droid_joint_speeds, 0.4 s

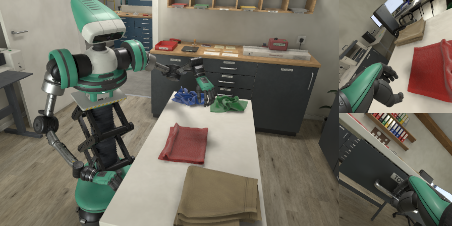R joints 7 25 -12 84 -68 28 86, 540 -167 672, 51 39 -77, 60 47 64, 0, tips 15 38 124, 21 51 125, 4 49 125, -13 55 121, -28 56 110. L joints 21 60 8 117 61 -81 10, 505 357 952, 6 0 -100, -98 18 -5, 40, tips 15 -19 124, 21 -74 125, 4 -75 125, -12 -75 121, -27 -77 109. Torso joints 208. Base. Camera 1321 -533 1520, -69 56 -47, 62 78 2

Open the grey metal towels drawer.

[-0.14, 0.05, 0.08, 0.10, 0.06, 0.04, -0.04, 1.00, 0.007, 0.037, -0.021, 0.000, -0.025, -0.012, 0.002, -0.011, -0.008, 0.000, -0.009, -0.004, 0.000, -0.007, -0.002, -0.02, 0.00, 0.02, 0.02, 0.00, -0.01, 0.01, 0.58, 0.000, 0.000, 0.000, 0.000, 0.000, 0.000, 0.000, 0.000, 0.000, 0.000, 0.000, 0.000, 0.000, 0.000, 0.000, 0.000, 0.001, 0.001, 0.003]
